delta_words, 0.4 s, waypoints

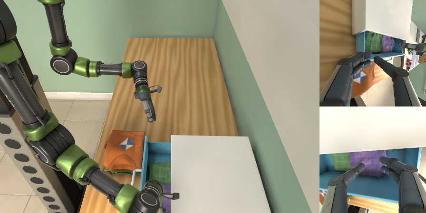R -8 862 422, 19 96 22, -3 23 -97, 35, tips 0 -27 145, 12 26 147, -12 25 146. L -48 773 768, 27 74 -61, -9 -61 -79, 4, tips 0 11 145, 12 -10 147, -12 -10 147. Base. Camera 1765, -1 67 74, 100 1 0

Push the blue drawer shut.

R left 38 up 81 away 55 tipnear 9 cw 1 tipright 5 open 1t500500500i500500500m500500500 L right 0 close 1t500500500i500500500m500500500 B500500500
